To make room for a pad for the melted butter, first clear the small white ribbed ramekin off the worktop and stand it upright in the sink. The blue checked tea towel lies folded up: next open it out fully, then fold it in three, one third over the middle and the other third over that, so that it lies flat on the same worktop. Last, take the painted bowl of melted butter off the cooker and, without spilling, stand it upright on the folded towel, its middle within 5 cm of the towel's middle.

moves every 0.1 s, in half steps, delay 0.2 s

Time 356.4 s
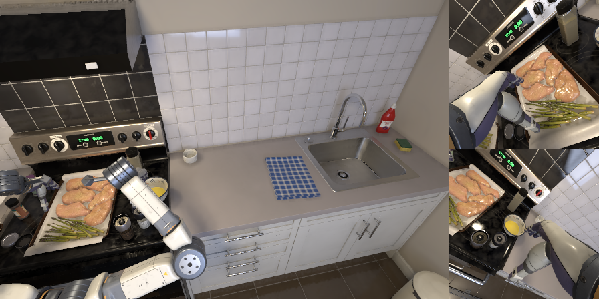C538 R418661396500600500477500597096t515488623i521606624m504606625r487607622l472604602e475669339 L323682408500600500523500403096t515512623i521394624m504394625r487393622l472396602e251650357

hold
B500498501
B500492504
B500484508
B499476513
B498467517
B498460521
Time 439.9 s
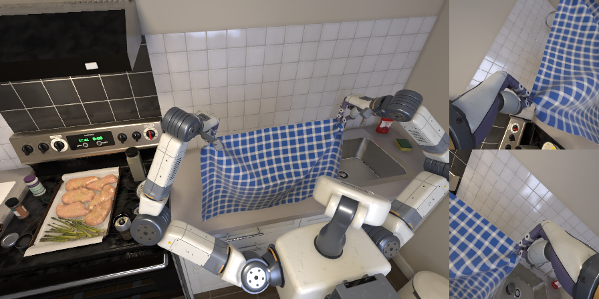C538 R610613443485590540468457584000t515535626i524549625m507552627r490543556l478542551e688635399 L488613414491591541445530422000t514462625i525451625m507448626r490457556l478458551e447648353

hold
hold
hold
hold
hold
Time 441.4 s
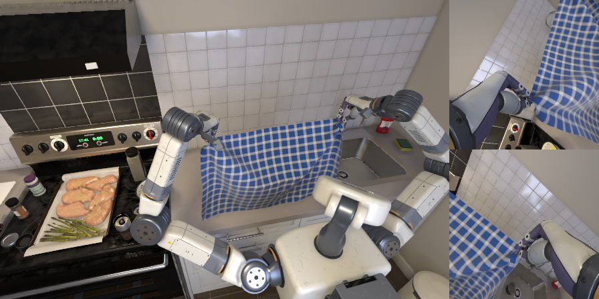C538 R610613443485590540468457584000t515535626i524549625m507552627r490543556l478542551e688635398 L488613414491591541445530422000t514462625i525451625m507448626r490457556l478458551e447648353

hold
hold
hold
hold
R498516508499504502500 L499518509
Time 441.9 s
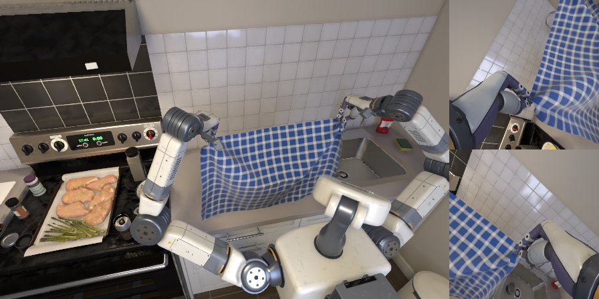C538 R610613443485590540468457584000t515535626i524549625m507552627r490543556l478542551e688635399 L488613414491591541445530422000t514462625i525451625m507448626r490457556l478458551e447648353

R496538518499508502500 L496538518
R495562532501514503500 L490560531
R492574540501518503500 L488574539
R490582543500520504500e511522509 L487584544
R489584545500520504500e507520511 L487584544
R491582546500520504500e502518515 L486580546
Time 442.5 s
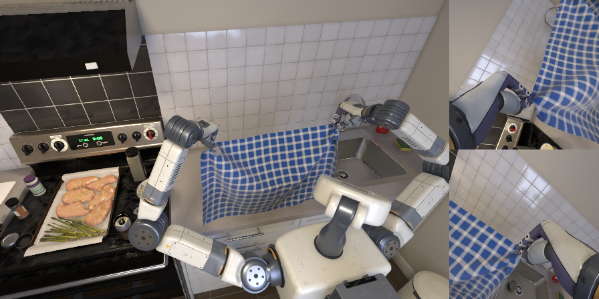C538 R609626449487590541477457587000t515535626i524549625m507552627r490543556l478542551e691640401 L486626421491591541445530422000t514462625i525451625m507448626r490457556l478458551e442658352

R490582550500520504500e498518522 L486580550
R490580559499520509500e494518525 L484582561502500501500
R487582567497518512500e492520528 L483582567503502502500
R487578572496518514500 L481580573505502503500
R486578573496518514500 L480576575506502501500e496524502
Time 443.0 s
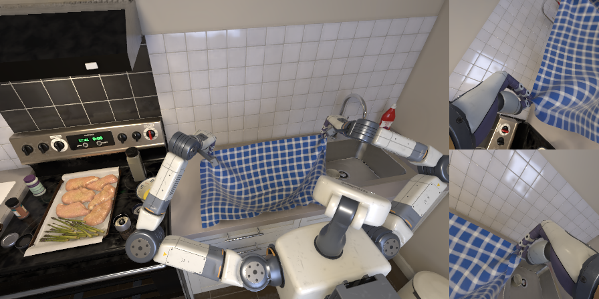C538 R607646462489590543496457590000t514536626i524549625m507552627r490543556l478542551e690644406 L483647434490590542445530422000t514462625i525451625m507448626r490457556l478458551e439668349

R486576573498518515500 L480576575505502503500
R486576573498518515500 L480576575505502503500
R487576574498518515500 L482578576503504502500
R486578576498518515500e473518537 L481578577504502500500
R486578573497518512500 L479576576506502501500
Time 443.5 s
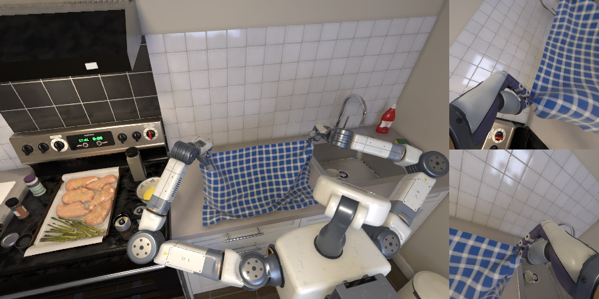C538 R603666481484589542515460591000t514536626i524549625m507552627r490543556l478542551e685650416 L478666453489588546443532424000t514462625i525451625m507448626r490457556l478458551e438675352

R486574573497518512500 L480574575505502503500
R487574572498518515500 L481574573505502503500
R487576574498518515500 L480578575505502503500e509522536
R487578574498518515500 L480578575505502503500e510522537
R486576573498518515500 L480576575505502503500e515524544
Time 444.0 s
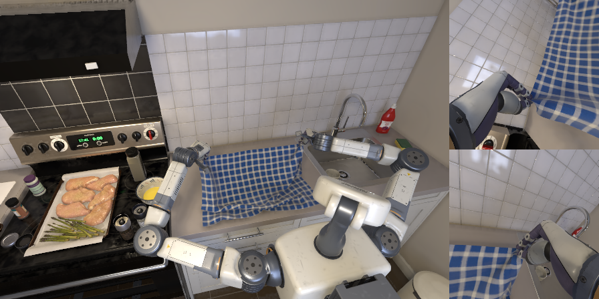C538 R599685500480588542534466588000t514536626i524549625m507552627r490543556l478542551e677656426 L473686472489586549441533427000t514462625i525451625m507448626r490457556l478458551e440681361

R485576571498518515500 L480576575506502501500e519530549
R486574573496518514500 L479574576506502501500e523534551
R487568572497518512500 L481568573505502503500e525532551
R489562568497516512500 L482562568e529528553
R490554562497514512500 L483552562e530522551
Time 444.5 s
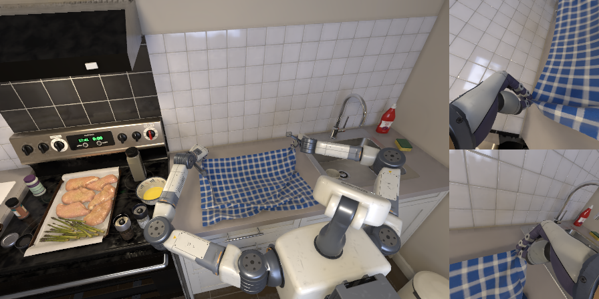C538 R595704519475587543551474582000t514536626i524549625m507552627r490543556l478542551e665664436 L468705492488584553438535430000t514462625i525451625m507448626r490457556l478458551e445688373

R492542559497512512500 L483544558502500501500
R491540558495512511500e455526520 L484538556
R491538558495512511500e451522519 L482538557
R491538560495512511500e446526519 L481536558
R492536559495510511500e448530515 L482536557
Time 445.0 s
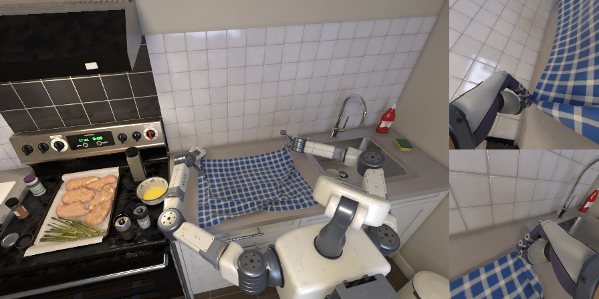C538 R593717534471586543562483576000t514536626i524549625m507552627r490543556l478542551e653672442 L463717507488583554437536431000t514462625i525451625m507448626r490457556l478458551e454694387

R493530550496508510500e452528513 L487530548
R494522536498506508500e462524509 L490522536
R498512518500504504500e478510505 L493512519
R499502506e493504500
hold
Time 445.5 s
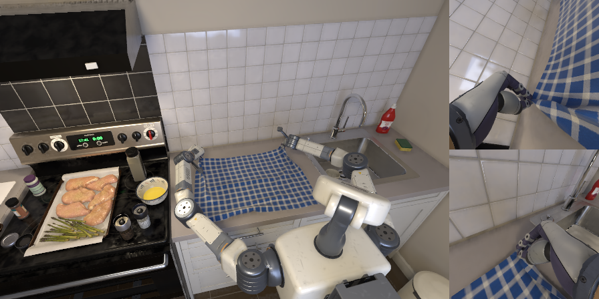C538 R591725546467585542569491572000t514536626i524549625m507552627r490543556l478542551e642678445 L460725519488583554437536431000t514462625i525451625m507448626r490457556l478458551e466696399

hold
hold
hold
hold
R502500501
R501500503
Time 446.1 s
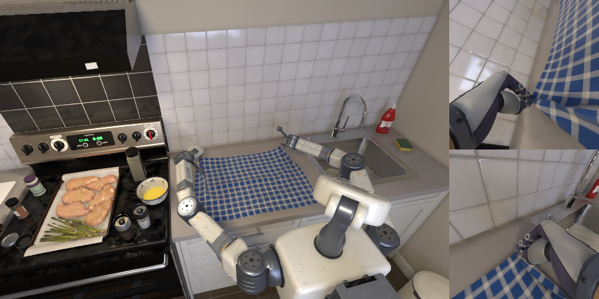C538 R590725547467585542569491572000t514536626i524549625m507552627r490543556l478542551e642678445 L459725520488583554438536430000t514462625i525451625m507448626r490457556l478458551e467696400

hold
hold
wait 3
Rt501511497i499500500m499498498r500499502l500499501 Lt502492497i498501499m499501498r500501502l500501501
Rt501497499i501512502m500510499r500498506l501499503 Lt501505499i500489501m500489499r500502506l501501503
Rt501487499i501520501m500519499r500498505l500499505 Lt501516499i499479500m500482499r500502505l501502507
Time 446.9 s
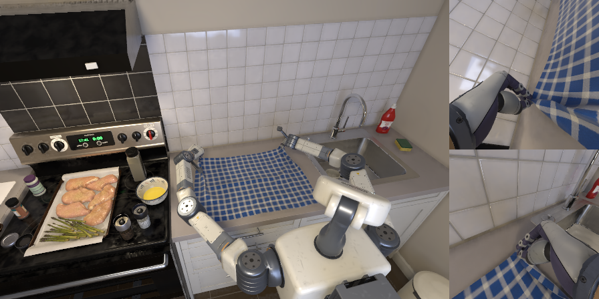C538 R591725547467585542569491572000t514536626i524549625m507552627r490543556l478541551e642678445 L459725520488583554438536430000t514462625i525451625m507448626r490457556l478459551e467696399

Rt500484499i500517499m500519499r500498507l501499505 Lt501519500i499479500m500480500r500502507l500501505
Ri499515499r500499505l500499503 Lt500514500m500488500r500501505l500501503
Rt500495500r500499505 Lr500500504l500500502
Rt500499500i499504500r500500502l500500502 Lt500501500r500500502
Ll500500502
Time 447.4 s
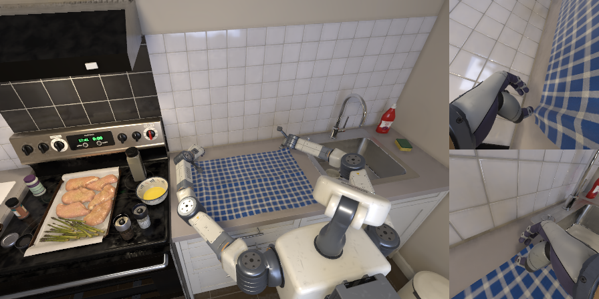C538 R591725547467585542569491572035t515522624i524570626m507572625r490540564l478540556e642678445 L459725520488583554438536430036t515478624i524429625m507428625r490460565l478461557e467696399

hold
Rl500500501 L498498499
R513490501 L486490496
R529480506 L472478492
R545470507499498497500l501500501 L468466483497498498500
R551464501497496493500 L477456476491494495500
